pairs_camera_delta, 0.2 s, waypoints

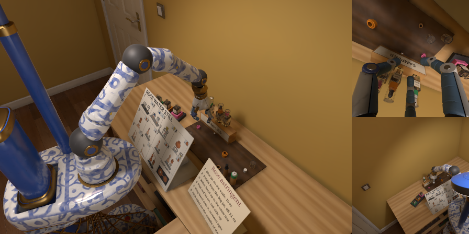R 141 -1 1213, 18 65 74, -55 -56 63, 49, tips 0 -32 147, 28 16 147, -28 17 147. Base. Camera 978, -4 -74 -68

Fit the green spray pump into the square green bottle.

position x=+29 y=+36 z=-40 rotation rx=-1.1 ry=-0.8 rz=-1.3 thumb thumb_x=+0 thumb_y=+0 thumb_z=+0 index index_x=+0 index_y=+0 index_z=+0 middle middle_x=+0 middle_y=+0 middle_z=+0 | base forward=+0 left=+0 turn_left=+0.0
